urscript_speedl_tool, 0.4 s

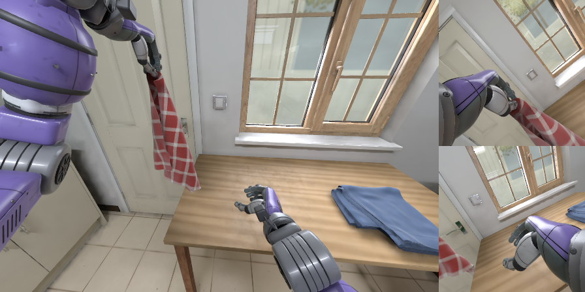R 73 345 309, -59 55 59, 66 -9 75, 38, tips 14 21 124, 21 73 125, 4 73 125, -12 74 121. L -182 15 453, -1 89 46, -18 45 -88, 0, tips 17 -45 122, 22 -58 125, 3 -59 125, -12 -53 122. Base. Head 6 29. Camera 1396, 0 48 88, 100 0 0

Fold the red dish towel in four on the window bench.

speedl(in_tool([-0.025, 0.005, -0.006, -0.11, 0.09, 0.29]), a=5) # right
rq_move(152) # right
set_thumb([0.000, -0.002, 0.000]) # right
set_index([0.000, 0.000, 0.000]) # right
set_middle([0.000, 0.000, 0.000]) # right
set_ring([0.000, 0.000, 0.000]) # right
speedl(in_tool([0.052, 0.026, 0.021, -0.15, -0.02, 0.08]), a=5) # left
rq_move(255) # left
set_thumb([0.000, 0.000, 0.000]) # left
set_index([0.000, 0.000, 0.000]) # left
set_middle([0.000, 0.000, 0.000]) # left
set_ring([0.000, 0.000, 0.000]) # left
set_base([0.000, 0.000, 0.000])
set_head([0.00, 0.00])
